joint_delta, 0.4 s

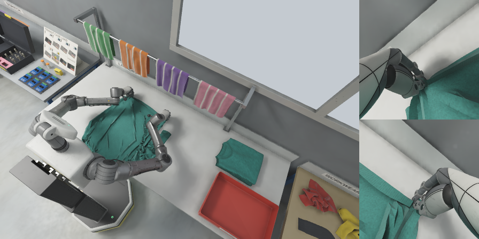R joints 44 37 -57 89 14 -61 67, 759 -176 31, 18 0 -98, 98 0 18, 0, tips 19 49 132, 26 61 136, 4 58 135, -11 54 132. L joints 44 38 -55 86 16 -56 62, 778 209 32, 18 0 -98, -98 1 -18, 0, tips 19 -51 132, 26 -60 135, 5 -58 134, -12 -55 131. Torso joints 731. Base. Camera -33 -627 1461, 50 20 -84, 52 -85 11

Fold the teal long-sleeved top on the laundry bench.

R531455502375470585494500t504533481i495475488m501489494r500501500 L529464494388469581503500t504467480i495523489m500509495r500501500 B500500500
